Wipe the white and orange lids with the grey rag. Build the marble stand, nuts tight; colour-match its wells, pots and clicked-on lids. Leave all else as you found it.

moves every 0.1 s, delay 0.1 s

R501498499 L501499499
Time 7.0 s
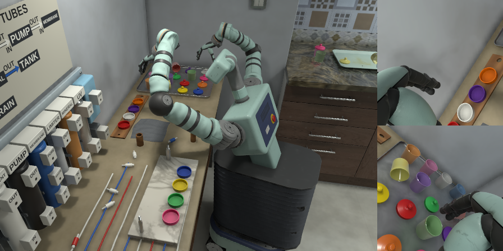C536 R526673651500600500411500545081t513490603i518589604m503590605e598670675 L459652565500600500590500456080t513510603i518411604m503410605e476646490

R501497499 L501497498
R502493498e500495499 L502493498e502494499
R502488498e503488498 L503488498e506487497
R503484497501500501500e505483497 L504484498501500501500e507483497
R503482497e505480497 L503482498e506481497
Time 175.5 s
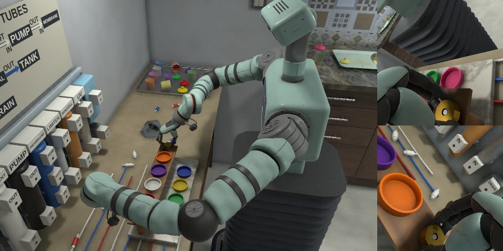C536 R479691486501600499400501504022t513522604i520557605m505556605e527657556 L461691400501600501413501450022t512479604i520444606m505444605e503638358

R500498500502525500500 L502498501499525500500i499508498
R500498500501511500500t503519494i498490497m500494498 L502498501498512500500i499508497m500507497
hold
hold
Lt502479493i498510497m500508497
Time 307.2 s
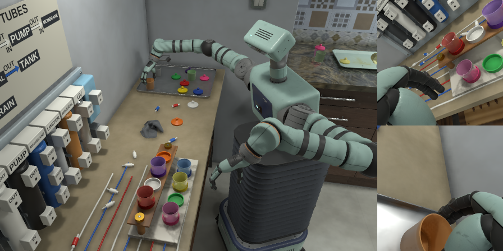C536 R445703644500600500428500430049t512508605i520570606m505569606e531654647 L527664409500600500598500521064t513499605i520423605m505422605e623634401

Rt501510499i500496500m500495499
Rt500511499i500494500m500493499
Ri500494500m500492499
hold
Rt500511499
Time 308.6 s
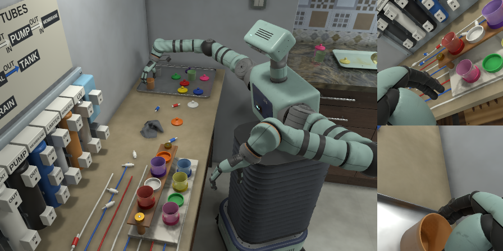C536 R445702644500600500428500430046t513510604i520569606m505568605e531654648 L528664409500600500598500521064t513499605i520423605m505422605e623634401

R504479489
R506479474500501500500
R508482462500502500500i500497500
R509487454500502500500
R510490449500502500500
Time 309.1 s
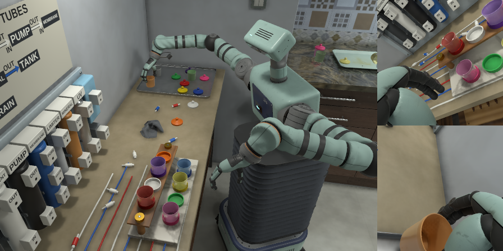C536 R448693632500600501427500432046t513510604i520569605m505568605e535647649 L528664409500600500598500521064t513499605i520423605m505422605e623634401

R510491448499502500500
R510492447499502500500
R510492447499502500500
R510491447499502500500
R510492447499502500500
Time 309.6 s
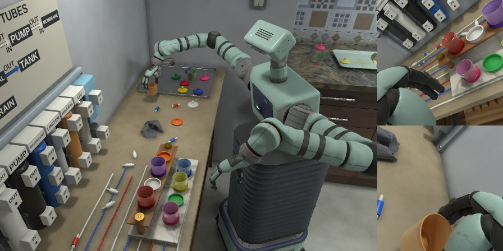C536 R453689603500600501424500435046t513510604i520569605m505568605e536643649 L528664409500600500598500521064t513499605i520423605m505422605e623634401

R510492447499502500500e482505490
R510492447499502500500e479505487
R510492448499502500500
R510492448499502500500
R510492448500503500500
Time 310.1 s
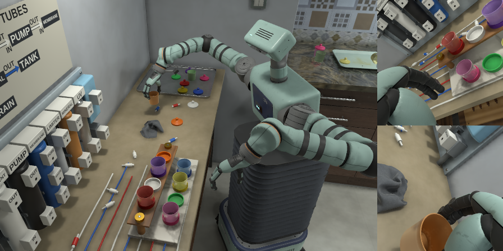C536 R457686576500600500422500438046t513510604i520569605m505568605e527646644 L528665409500600500598500521064t513499605i520423605m505422605e623634401

R510492447
R510492447499502500500
R510492448499503500500
R510492448
R510492448499502500500
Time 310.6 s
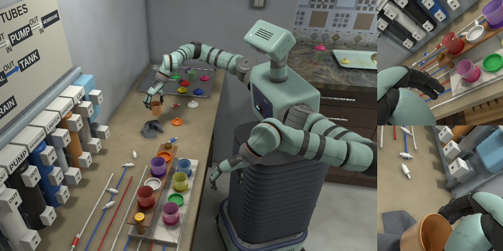C536 R463682544500600501419500442046t513510604i520569605m505568605e511649628 L528664408500600500598500521064t513499605i520423605m505422605e623634401

R510492449499502500500
R510492449500502500500
R510492448500502500500
R510492448499502500500
R510492449499503501500
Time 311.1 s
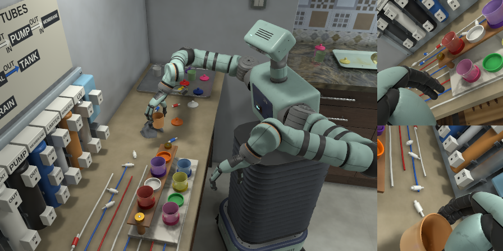C536 R468679514501600501416501445046t513510604i520569605m505568605e499647603 L528665408500600500598500521064t513499605i520423605m505422605e623634401

R510492449
R510492449499502500500
R510492450499502500500
R510494450499502500500
R509497451499502500500
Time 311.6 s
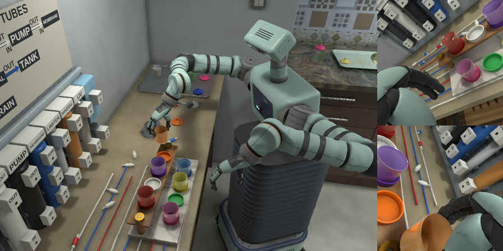C536 R473675485501600501414501449046t513510604i520569605m505568605e497642574 L528665408500600500598500521064t513499605i520423605m505422605e623634401

R508502460499502501500
R505507476
R502507489
R500504498
hold
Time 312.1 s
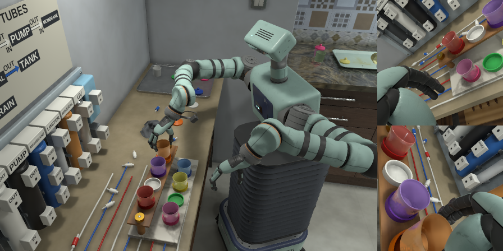C536 R476678469500600500413500451046t513510604i520569605m505568605e502642555 L528665408500600500598500521064t513499605i520423605m505422605e623634401

R501498502
hold
hold
hold
R500499503
hold
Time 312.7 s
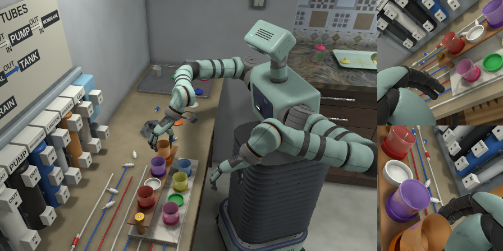C536 R476678469500600500413500451046t513510604i520569605m505568605e502643555 L528665408500600500598500521064t513499605i520423605m505422605e623634401

hold
hold
R502502502502500501500
R503507503503500501500
R502509502502500501500
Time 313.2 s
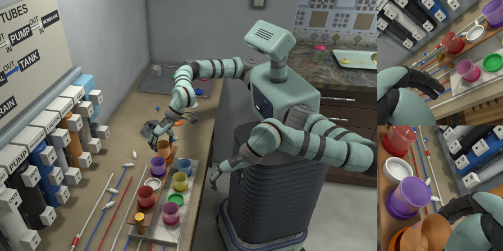C536 R476679469499600502413500451046t513510604i520569605m505568605e502643555 L528665408500600500598500521064t513499605i520423605m505422605e623634401

R501509501
R501507502
R501505502
hold
hold
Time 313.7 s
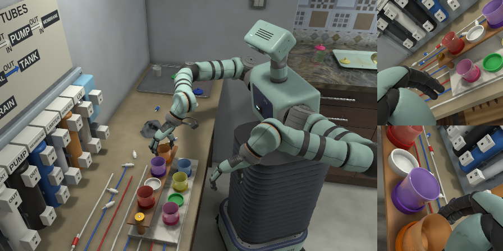C536 R476684470499600503413500451046t513510604i520569605m505568605e502645555 L528665408500600500598500521064t513499605i520423605m505422605e623634401

hold
Rt500504500i500499500m500498499
Rt501500500i500499500m500499500
Rt500499500i500501500m500501500
Rt500498500i500502500m500502500
Rt500498500i500503500m500503500
Rt500497500i500503500m500503500
Rt500492500i500508500m500508500
Rt500489500i500511500m500512500
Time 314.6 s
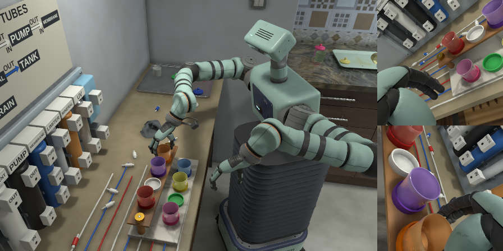C536 R476684470499600503413500451054t513506604i520573605m505572605e502645555 L528665408500600500598500521064t513499605i520423605m505422605e623634401

hold
hold
hold
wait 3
R501493502
R501484502
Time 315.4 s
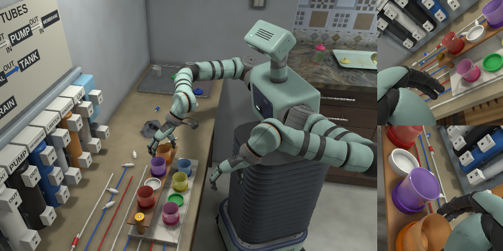C536 R476684470499600503413500451075t513496604i520583605m505583605e502645555 L528665408500600500598500521064t513499605i520423605m505422605e623634401

R500479507
R499478516500501500500
R498483528500503500500
R497492541500505500500
R496498549500505500500
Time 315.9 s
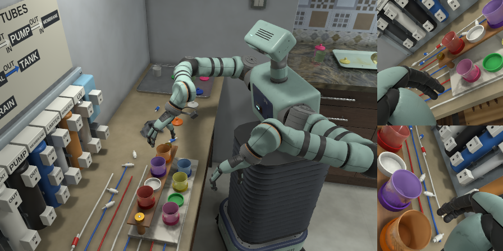C536 R475676474498600503412500452075t513496604i520583605m505583605e500640561 L528665408500600500598500521064t513499605i520423605m505422605e623634401

R495501553500505499500
R495503554500506499500
R495503554500506500500
R495503554500506500500
R495503554500506499500
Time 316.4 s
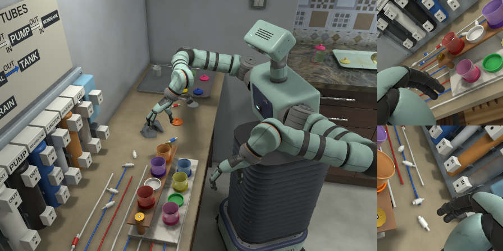C536 R472676504498600502407499462075t513496604i520583605m505583605e497639587 L528665408500600500598500521064t513499605i520423605m505422605e623634401

R495504554501505499500
R495504554501505500500
R495503554500506500500
R495503554500506499500
R495504554501506499500
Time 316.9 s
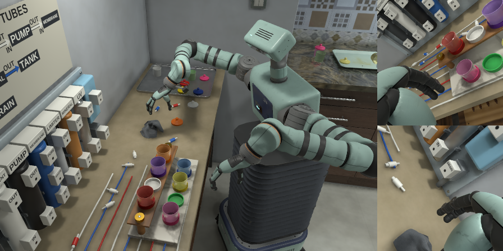C536 R469679533498600501404499472075t513496604i520583605m505583605e504640614 L528665408500600500598500521064t513499605i520423605m505422605e623634401

R496504553501506500500
R495503553500506500500
R495502554500506500500
R495503553500505500500
R495503553500505500500
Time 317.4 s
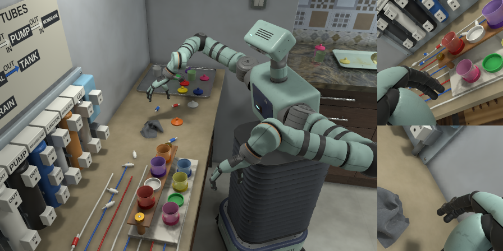C536 R466681563499600501401499483075t513496604i520583605m505583605e519640636 L528665408500600500598500521064t513499605i520423605m505422605e623634401

R495503553500506500500
R495503552500506500500
R495503552500506500500
R495502553500506500500
R496502553500505500500
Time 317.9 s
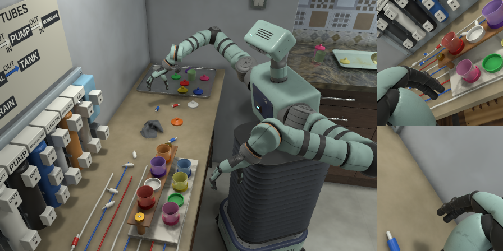C536 R463684589499600501400499492075t513496604i520583605m505583605e537636648 L528664409500600500598500521064t513499605i520423605m505422605e623634401

R496503552500505500500
R495503552501506500500
R495503553501506500500
R495503552500506500500
R495503552500506500500
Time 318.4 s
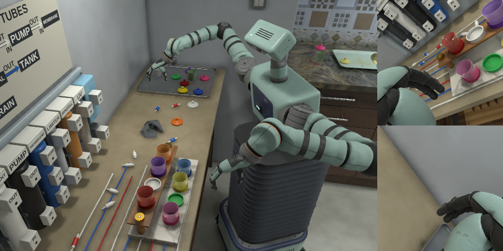C536 R459686621500600501400500504075t513496604i520583605m505583605e550632652 L528664409500600500598500521064t513499605i520423605m505422605e623634401

R496503552500506500500
R496503553500506500500
R495502553500505500500
R495503552501505500500
R495503551501506501500
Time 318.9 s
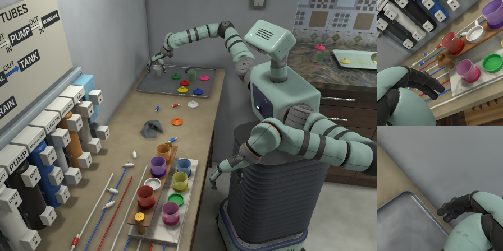C536 R456688651500600500401500514075t513496604i520583605m505583605e552631652 L528664409500600500598500521064t513499605i520423605m505422605e623634401

R496503552500506501500
R496505551500506500500
R496508549501505500500
R496511538501504500500
R498513523501503500500
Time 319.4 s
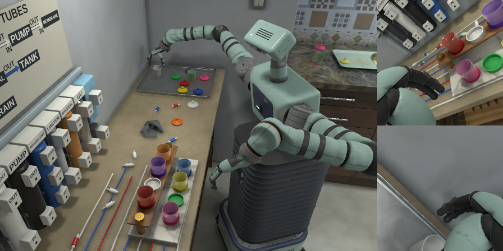C536 R453692679500600499403500524075t513496604i520583605m505583605e545637652 L528664409500600500598500521064t513499605i520423605m505422605e623634401

R500510511
R501503504
hold
hold
hold
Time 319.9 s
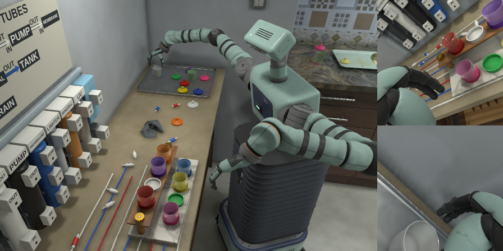C536 R452696686500600500404500527075t513496604i520583605m505583605e541641651 L527664409500600500598500521064t513499605i520423605m505422605e623634401

hold
R501499499
R501499497
hold
R501498499
hold
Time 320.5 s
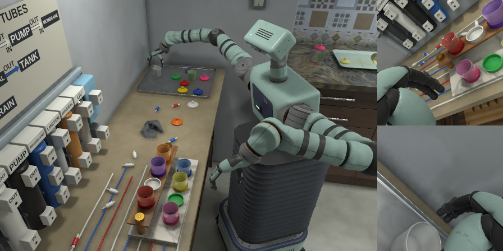C536 R452697685500600500404500527075t513496604i520583605m505583605e541641651 L528664409500600500598500521064t513499605i520423605m505422605e623634401

hold
R501502499t500506500i500495500m500495500
R501507499t500511500i500489500m500490500
R502509500t500512500i500488500m500488500
R501509500i500494500m500492500
R501508500t500505500m500498500
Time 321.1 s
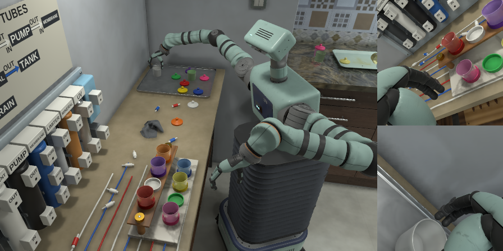C536 R452700685500600500404500527054t513506604i520572605m505573605e541642651 L528664409500600500598500521064t513499605i520423605m505422605e623634401

R501505500t500502500i500498500m500498500e496500498
Ri500499500
R501498499t500505500i500497500m500496500
Rt500510499i499495500m500495499
Rt500511499m500495499
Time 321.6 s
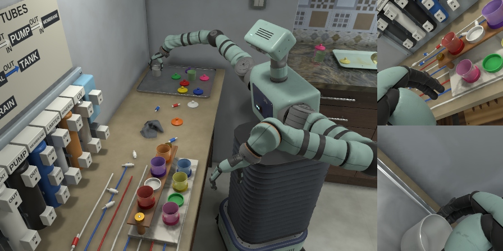C536 R452703685500600500404500527048t513509605i520570605m505570605e540642651 L528664409500600500598500521064t513499605i520423605m505422605e623634401

Rt501511499i499494500m500494499
Rt501511499m500493499
hold
hold
R501487500
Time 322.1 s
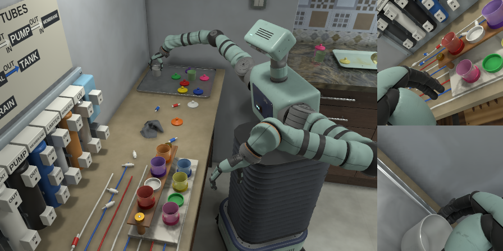C536 R452703685500600500404500527046t513510604i520569606m505569605e540642651 L528664409500600500598500521064t513499605i520423605m505422605e623634401

R501477500
R502474499
R502476499
R501484499
hold
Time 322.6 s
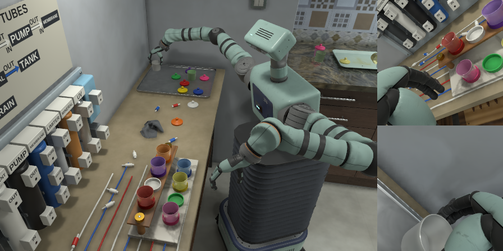C536 R452692685500600500404500527046t513510604i520569606m505569605e541639651 L528664409500600500598500521064t513499605i520423605m505422605e623634401

hold
hold
B500501500
B504508500
B510520500
B516534500
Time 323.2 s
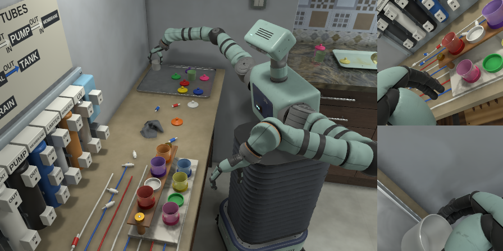C536 R452692685500600500404500527046t513510604i520569606m505569605e541639649 L528664408500600500598501521064t513499605i520423605m505422605e622634399

B520544500
B523548500
Rt499511499i500495499m500494499 B523548500
B520543500
B515533500
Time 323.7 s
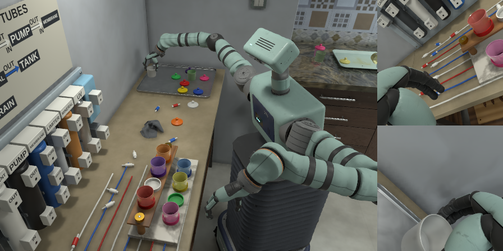C536 R447691657500600501404500527046t513510604i520569606m505569605e536639624 L522665381500600501598500521064t513499605i520423605m505422605e617634374

B509519500
hold
Rt501510499i500496500m500495499
hold
Rt501509499
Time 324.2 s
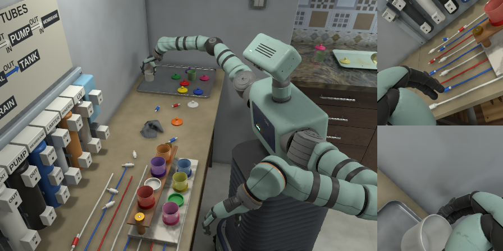C536 R445692648500600500404500527046t512510604i520569605m505569605e534639614 L521664372500600500598500521064t513499605i520423605m505422605e616634364

hold
hold
hold
hold
hold
